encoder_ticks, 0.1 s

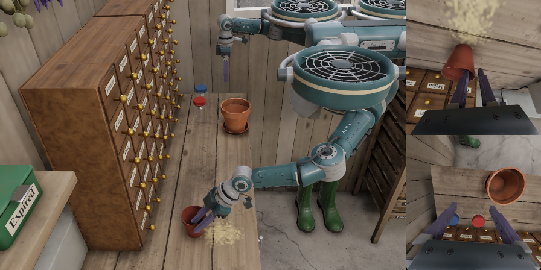R joints 94 45 -80 62 -94 103 -164, 421 -315 222, 0 0 -100, 0 100 0, 80. L joints 62 56 -76 63 -110 39 -150, 508 396 76, 59 5 -80, -25 96 -13, 22. Torso joints 627. Camera 412 1024 894, 8 -79 -60, -100 -6 -5
3113,2562,1142,2750,979,3215,186,80,2755,2687,1185,2769,795,2496,339,22,627

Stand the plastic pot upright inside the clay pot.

3113,2562,1142,2750,980,3215,186,80,2755,2687,1185,2769,795,2496,338,18,627
